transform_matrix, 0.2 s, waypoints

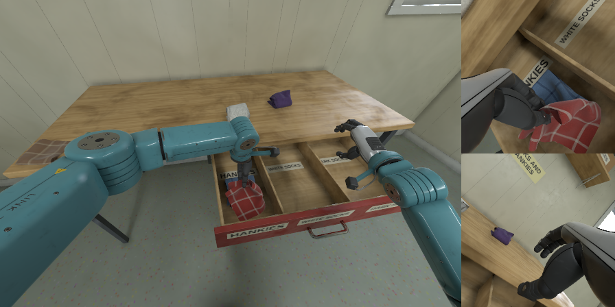R 609 -348 882, 71 0 -70, 70 0 71, 59, tips 15 10 124, 21 84 125, 4 84 125. L 549 -47 749, -42 -2 -91, -91 -3 42, 0, tips 15 -36 125, 21 -50 126, 4 -50 126. Base. Head 0 45. Camera 211 0 1227, 71 0 -71, 0 -100 0
right matrix: -0.001 0.703 0.711 0.609 1.000 0.002 -0.001 -0.348 -0.002 0.711 -0.703 0.882; gripper: 0.059; thumb: 0.015 0.010 0.124; index: 0.021 0.084 0.125; middle: 0.004 0.084 0.125
left matrix: 0.038 -0.905 -0.423 0.549 -0.999 -0.031 -0.022 -0.047 0.007 0.424 -0.906 0.749; gripper: 0.000; thumb: 0.015 -0.036 0.125; index: 0.021 -0.050 0.126; middle: 0.004 -0.050 0.126
base: 0.000 0.000 0.000
head: -0.002 0.784

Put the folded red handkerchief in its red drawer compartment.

right gripper: 0.060; thumb: 0.015 0.009 0.124; index: 0.021 0.085 0.125; middle: 0.004 0.085 0.125
left matrix: 0.039 -0.909 -0.415 0.562 -0.999 -0.034 -0.019 -0.045 0.004 0.415 -0.910 0.735; thumb: 0.021 -0.079 0.103; index: 0.018 -0.023 0.110; middle: 0.005 -0.036 0.118
